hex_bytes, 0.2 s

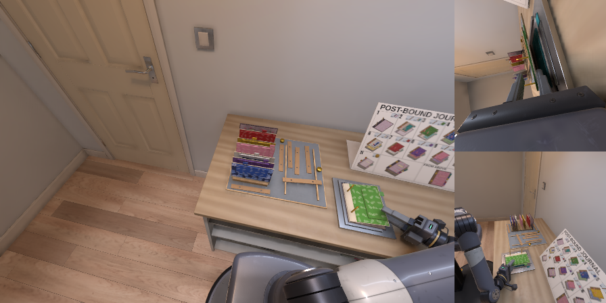R 569 678 275, -66 20 73, 24 97 -5, 28. Base. Camera 732, 0 77 64, 100 0 0

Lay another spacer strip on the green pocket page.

8A582F715800800800BEA800800800
